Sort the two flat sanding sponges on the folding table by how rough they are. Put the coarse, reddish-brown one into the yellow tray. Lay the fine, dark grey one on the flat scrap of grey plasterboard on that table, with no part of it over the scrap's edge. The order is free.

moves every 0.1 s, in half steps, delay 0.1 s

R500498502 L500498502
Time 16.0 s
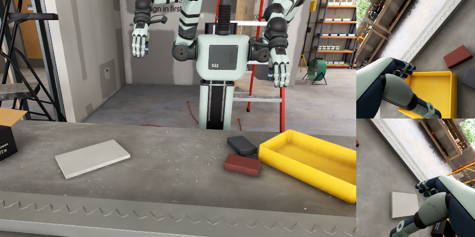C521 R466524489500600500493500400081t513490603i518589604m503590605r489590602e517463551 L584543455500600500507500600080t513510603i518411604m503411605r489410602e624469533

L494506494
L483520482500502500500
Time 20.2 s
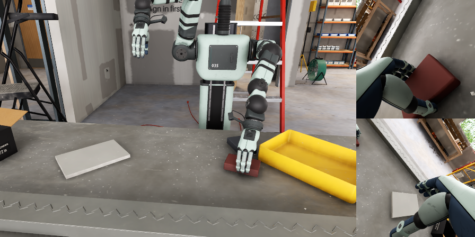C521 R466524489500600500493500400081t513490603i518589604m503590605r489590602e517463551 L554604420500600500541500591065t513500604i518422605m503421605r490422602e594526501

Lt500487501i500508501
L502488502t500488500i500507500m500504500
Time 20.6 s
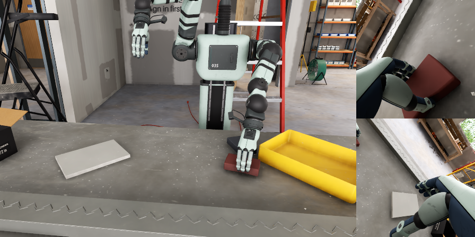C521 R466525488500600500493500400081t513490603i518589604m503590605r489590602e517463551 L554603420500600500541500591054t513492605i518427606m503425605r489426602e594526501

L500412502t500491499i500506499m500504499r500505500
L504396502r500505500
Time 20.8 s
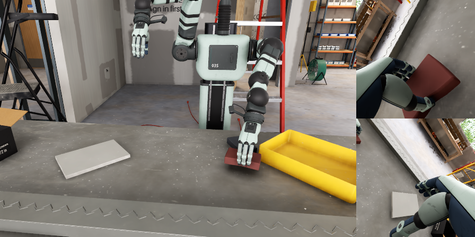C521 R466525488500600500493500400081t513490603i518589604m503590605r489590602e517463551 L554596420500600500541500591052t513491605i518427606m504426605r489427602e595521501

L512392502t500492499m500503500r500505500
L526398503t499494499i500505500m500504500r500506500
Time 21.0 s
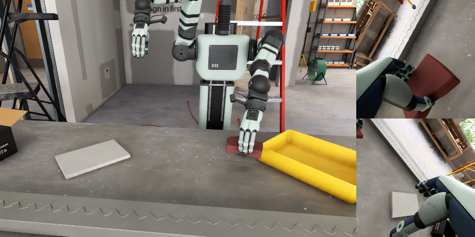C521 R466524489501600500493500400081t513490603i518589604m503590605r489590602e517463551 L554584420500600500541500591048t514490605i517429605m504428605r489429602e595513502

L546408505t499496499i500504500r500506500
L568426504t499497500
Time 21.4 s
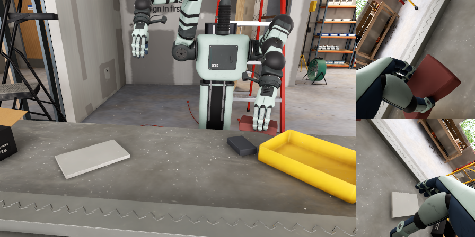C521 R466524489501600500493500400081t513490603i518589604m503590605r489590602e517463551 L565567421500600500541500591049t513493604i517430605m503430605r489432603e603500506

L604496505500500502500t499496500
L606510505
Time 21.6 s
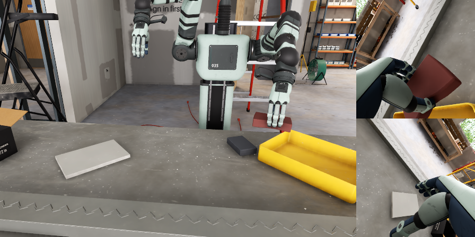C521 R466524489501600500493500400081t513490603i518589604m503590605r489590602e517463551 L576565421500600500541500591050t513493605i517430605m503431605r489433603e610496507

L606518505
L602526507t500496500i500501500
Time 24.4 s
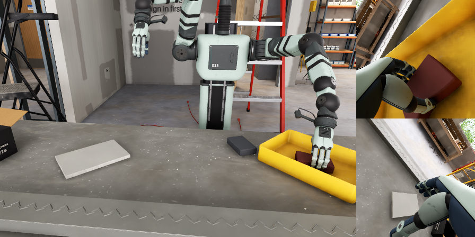C521 R466524488500600500493500400081t513490603i518589604m503590605r489590602e517463551 L615603422499600500540500592052t514495604i517429605m503430605r489433603e635517504

hold
hold
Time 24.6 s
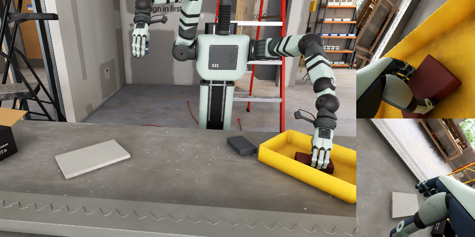C521 R466524489500600500493500400081t513490603i518589604m503590605r489590602e517463551 L615604422499600500540500592052t514495604i517429605m503430605r489433603e635517504

Lt499497500i500501500m500499500r500501500
Lt499502501i500495501m500493501r500494500
Lt499508501i500490501m500488501r500485500
Lt499509500i500489500m500488500r500485499
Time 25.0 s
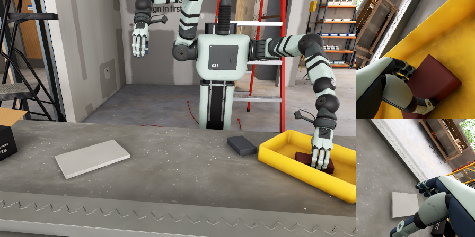C521 R466524489500600500493500400081t513490603i518589604m503590605r489590602e517463551 L615604422499600500540500592057t513497605i517427606m503428605r489431603e635517504

Lt499507499i500492499m500492499r501487499
Lt500503499r501495499
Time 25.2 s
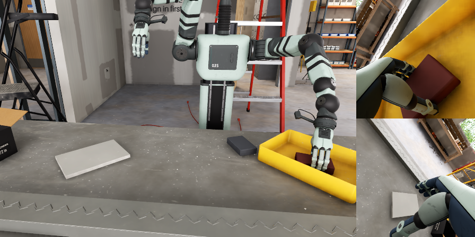C521 R466524489500600500493500400081t513490603i518589604m503590605r489590602e517463551 L615604422499600500540500592071t513503605i517419606m503419606r489420603e635517504

Lr500499500
hold
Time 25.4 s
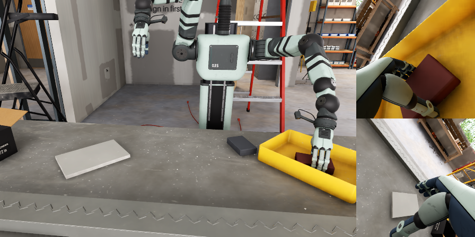C521 R466524488500600500493500400081t513490603i518589604m503590605r489590602e517463551 L615604422499600500540500592078t512506604i518415605m503416605r490414602e635517504

hold
R520512497500496500500 L498480502t500503499i500497499m500497500r500497500
R542524493500492502500 L498458502t500504499i500496499m500495500r500495500
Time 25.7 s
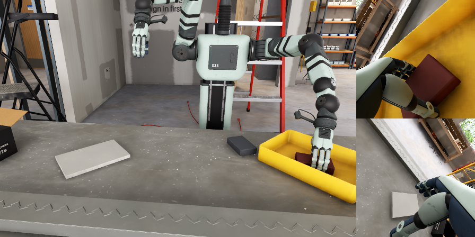C521 R466524489500600500493500400081t513490603i518589604m503590605r489590602e517463551 L615604422499600500540500592078t512506604i518415605m503416605r489415602e635517504

R560534488500482504500e526506499 L500430504
R570538486500470506500e512500508 L502412506
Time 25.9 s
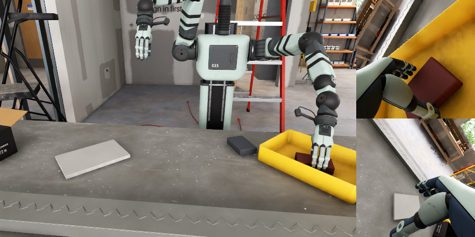C521 R470527487500600500495500400081t513490603i518589604m503590605r489590602e520463551 L615600422499600500540500592080t512508604i518412604m503413605r489412602e635514504

R568538488500464506500e502498506 L499404518
R562536488500462506500e502502496 L497406530
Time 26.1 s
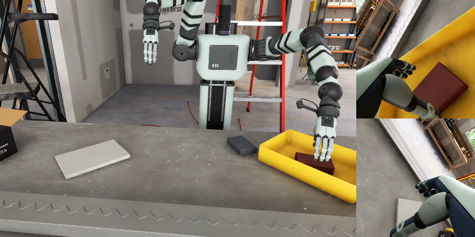C521 R478531486498600500506500400081t513490603i518589604m503590605r489590602e522463552 L615591422499600500540501592080t512510603i518411604m503411605r489410602e636508506

R558534488500462506500e496502494 L497414542
R558534488500462506500e496502492 L497426550
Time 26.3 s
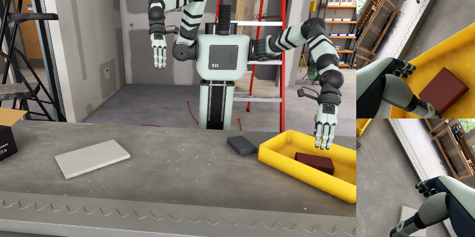C521 R485535484495600500520501402081t513490603i518589604m503590605r489590602e522463552 L615581425499600500540501592080t512510603i518411604m503411605r489410602e637500510

R558532488500462506500e502506486 L497446546
R558534488498462506500e500506484 L499464532
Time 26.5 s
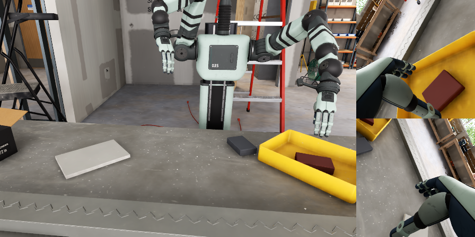C521 R491539483493600499533502406081t513490603i518589604m503590605r489590602e522464552 L615573430499600500540501592080t512510603i518411604m503411605r489410602e640493515

R558534486498464506500e490502490 L498484516
R558534486498464506500e482498493 L498494506
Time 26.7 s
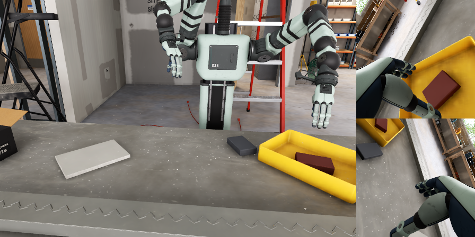C521 R497542481490600498546502411081t513490603i518589604m503590605r489590602e522464550 L615569434499600500540501592080t512510603i518411604m503411605r489410602e641489518

R558532488496462506500e484502488
R558532490496462506500e482504485
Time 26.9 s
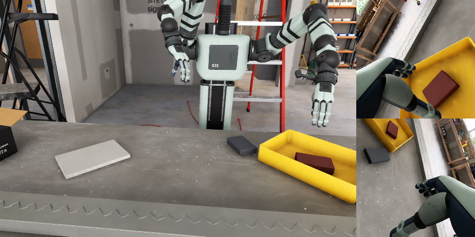C521 R503546479488599496557503418081t513490603i518589604m503590605r489590602e521464550 L615569435499600500540500592080t512510603i518411604m503411605r489410602e641489519

R558534490496462506500e477504483
R558534490496462504500e483508476
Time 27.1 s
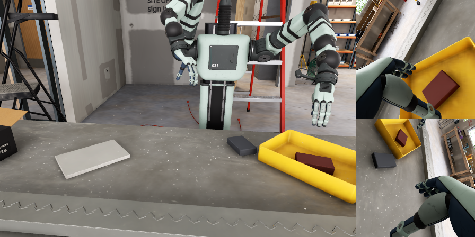C521 R509549478487599493568504427081t513490603i518589604m503590605r489590602e519464549 L614569435499600500540500592080t512510603i518411604m503411605r489410602e641489519

R556534490494464504500e491514470
R556532488494464504500e489514470
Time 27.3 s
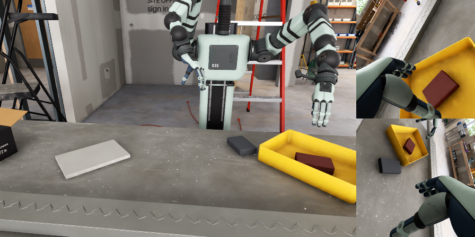C521 R515553476486598490578504437081t513490603i518589604m503590605r489590602e517465546 L615569435499600500540500592080t512510603i518411604m503411605r489410602e641489519

R558532490494462504500e493518466
R558532490494462504500e493522464
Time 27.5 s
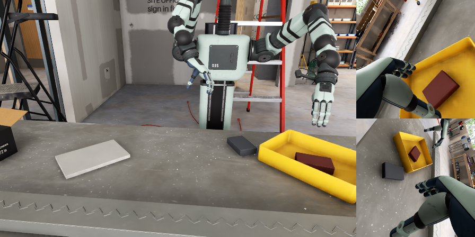C521 R522557475486598486585505448081t513490603i518589604m503590605r489590602e516466544 L615569435499600500540500592080t512510603i518411604m503411605r489410602e641489519

R556534490494462504500e491522464
R556534488494462504500e495526462
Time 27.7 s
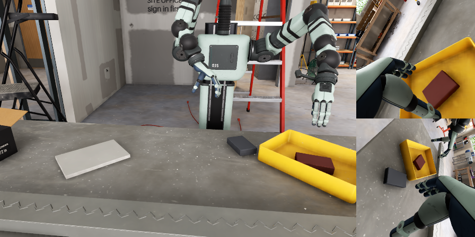C521 R528560473486597482592505460081t513490603i518589604m503590605r489590602e516468540 L614569435499600500540500592080t512510603i518411604m503411605r489410602e641489519

R556532490494464502500e493528460
R556532490494464502500e497530460
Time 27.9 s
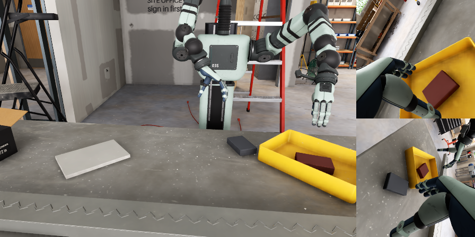C521 R534564472488597478596506473081t513490603i518589604m503590605r489590602e516471537 L615569435499600500540500592080t512510603i518411604m503411605r489410602e641489519

R556532490492462502500e505536460
R554536488492462502500e505540458
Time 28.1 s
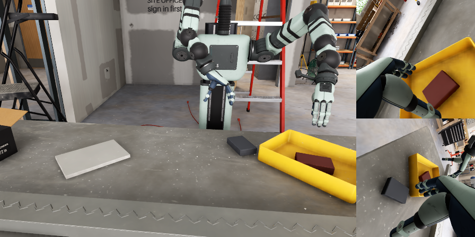C521 R540568470490596475599507486081t513490603i518589604m503590605r489590602e515473533 L615569435499600500540500592080t512510603i518411604m503411605r489410602e641489519

R554536488494462500500e497544458
R552538486494464498500e503548456
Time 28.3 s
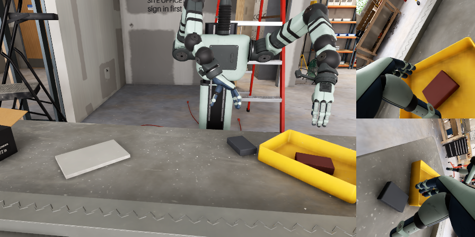C521 R546571469493595471600508500081t513490603i518589604m503590605r489590602e516477529 L615569435499600500540500592080t512510603i518411604m503411605r489410602e641489519

R556548484494466500500e505556454
R555554480494470500500e505564452
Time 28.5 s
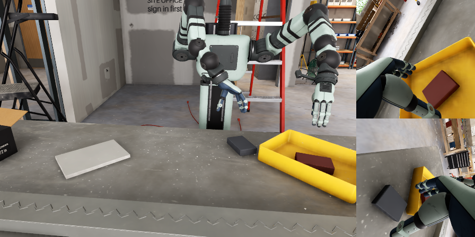C521 R552576467497595468599508514081t513490603i518589604m503590605r489590602e516482525 L615569435499600500540500592080t512510603i518411604m503411605r489410602e641489519

R540552483496482498500e505560462
R520542487496492498500e505546474
